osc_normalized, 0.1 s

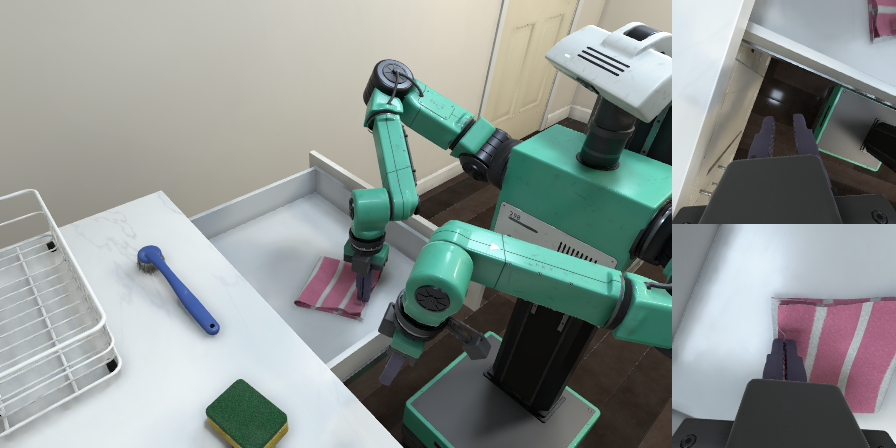R 377 -234 790, 0 0 -100, 47 -88 0, 2. L 523 -22 900, 4 -21 -98, -89 -46 6, 20. Camera 849 239 1500, -50 -61 -62, -77 64 0

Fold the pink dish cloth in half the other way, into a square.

[0.001, 0.002, 0.001, 0.004, 0.002, 0.000, 0.58, 0.000, 0.000, 0.000, 0.000, 0.000, 0.000, 0.49]
